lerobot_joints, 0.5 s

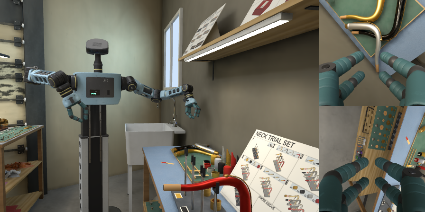R joints 100 46 -105 73 -54 71 112, 575 -204 276, 4 49 -87, 4 87 50, 9, tips 19 -13 131, 19 12 131, -19 13 131, -19 -13 131. L joints -35 63 52 93 78 -79 5, 399 603 235, 45 -3 -89, -82 -40 -41, 24, tips 18 20 131, 19 -20 131, -19 -20 131, -19 20 131. Torso joints 825. Base. Camera 1806 -421 427, -88 46 -7, 47 89 1
{"right_j1.pos": 99.8, "right_j2.pos": 46.5, "right_j3.pos": -104.7, "right_j4.pos": 72.7, "right_j5.pos": -54.2, "right_j6.pos": 71.1, "right_j7.pos": 112.1, "right_grip.pos": 8, "right_thumb_x.pos": 18.7, "right_thumb_y.pos": -12.6, "right_thumb_z.pos": 131.4, "right_index_x.pos": 18.6, "right_index_y.pos": 12.4, "right_index_z.pos": 131.2, "right_middle_x.pos": -18.6, "right_middle_y.pos": 12.7, "right_middle_z.pos": 131.1, "right_ring_x.pos": -18.6, "right_ring_y.pos": -12.6, "right_ring_z.pos": 131.2, "left_j1.pos": -34.9, "left_j2.pos": 62.7, "left_j3.pos": 52.4, "left_j4.pos": 93.4, "left_j5.pos": 78.4, "left_j6.pos": -79.3, "left_j7.pos": 4.6, "left_grip.pos": 21, "left_thumb_x.pos": 18.2, "left_thumb_y.pos": 20.0, "left_thumb_z.pos": 130.6, "left_index_x.pos": 18.6, "left_index_y.pos": -19.8, "left_index_z.pos": 131.1, "left_middle_x.pos": -18.6, "left_middle_y.pos": -19.9, "left_middle_z.pos": 131.1, "left_ring_x.pos": -18.6, "left_ring_y.pos": 19.8, "left_ring_z.pos": 131.1, "t1.pos": 824.8, "forward.pos": 0.0, "left.pos": 0.0, "turn_left.pos": 0.0}

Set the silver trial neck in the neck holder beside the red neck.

{"right_j1.pos": 99.8, "right_j2.pos": 46.4, "right_j3.pos": -104.7, "right_j4.pos": 72.6, "right_j5.pos": -54.1, "right_j6.pos": 71.1, "right_j7.pos": 112.1, "right_grip.pos": 8, "right_thumb_x.pos": 18.7, "right_thumb_y.pos": -12.8, "right_thumb_z.pos": 131.5, "right_index_x.pos": 18.6, "right_index_y.pos": 11.7, "right_index_z.pos": 130.8, "right_middle_x.pos": -18.6, "right_middle_y.pos": 12.7, "right_middle_z.pos": 131.3, "right_ring_x.pos": -18.6, "right_ring_y.pos": -12.5, "right_ring_z.pos": 131.2, "left_j1.pos": -21.5, "left_j2.pos": 63.6, "left_j3.pos": 23.3, "left_j4.pos": 71.4, "left_j5.pos": 82.7, "left_j6.pos": -59.3, "left_j7.pos": -9.6, "left_grip.pos": 21, "left_thumb_x.pos": 18.2, "left_thumb_y.pos": 20.1, "left_thumb_z.pos": 130.7, "left_index_x.pos": 18.6, "left_index_y.pos": -19.9, "left_index_z.pos": 131.0, "left_middle_x.pos": -18.6, "left_middle_y.pos": -20.0, "left_middle_z.pos": 130.7, "left_ring_x.pos": -18.6, "left_ring_y.pos": 19.9, "left_ring_z.pos": 131.0, "t1.pos": 824.6, "forward.pos": 0.0, "left.pos": 0.0, "turn_left.pos": 0.0}
